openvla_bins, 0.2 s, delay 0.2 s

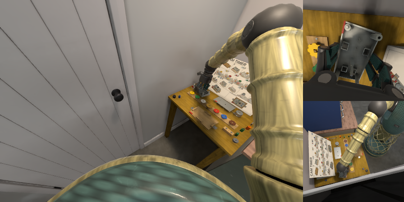R 451 -109 923, 0 70 72, 95 -23 22, 84. Camera 1413, 0 -70 -72

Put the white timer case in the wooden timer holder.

121 140 101 128 125 125 171
